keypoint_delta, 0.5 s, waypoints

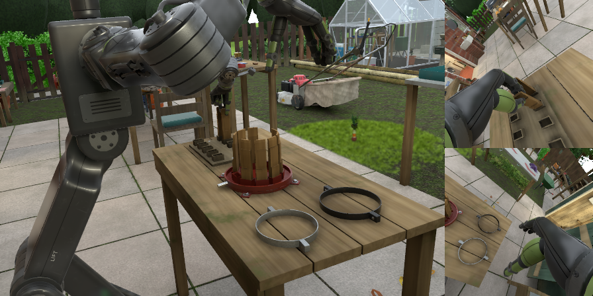R 140 100 787, 0 100 0, 92 0 39, 96, tips 15 -12 123, 21 106 124, 4 106 125, -13 107 122, -28 104 102. L -16 378 1561, -1 100 4, 38 4 -92, 3, tips 15 -37 124, 24 -55 126, 6 -56 125, -10 -40 63, -21 -39 57. Base. Camera 1286, -2 32 95, 100 8 0

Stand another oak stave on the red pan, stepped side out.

R500500500 L498458488498500504503500496t501487496i499507497m500506497r500500495l501499497 B500500500
